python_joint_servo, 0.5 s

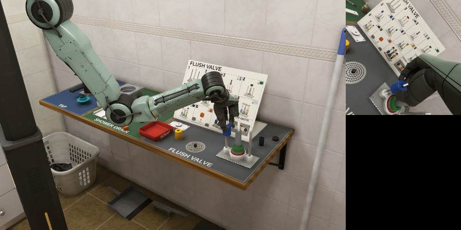R joints 39 21 92 34 -91 -68, 593 -267 137, 11 -11 -99, 84 55 3, 26, tips 19 33 148, 30 78 150, 8 77 150, -14 52 67. Torso joints 776. Base. Camera -185 -1135 802, 46 75 -47, 84 -55 -6
arm.servo_j([0.688, 0.373, 1.599, 0.594, -1.595, -1.185])
arm.gripper.move(0.026)
arm.move_thumb(0.019, 0.033, 0.148)
arm.move_index(0.030, 0.078, 0.150)
arm.move_middle(0.008, 0.077, 0.150)
arm.move_ring(-0.014, 0.052, 0.067)
torso.move(0.776)
base.move(0.000, 0.000, 0.000)

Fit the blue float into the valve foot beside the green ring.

arm.servo_j([0.688, 0.339, 1.481, 0.598, -1.466, -1.272])
arm.gripper.move(0.011)
arm.move_thumb(0.019, 0.043, 0.146)
arm.move_index(0.030, 0.074, 0.148)
arm.move_middle(0.007, 0.071, 0.148)
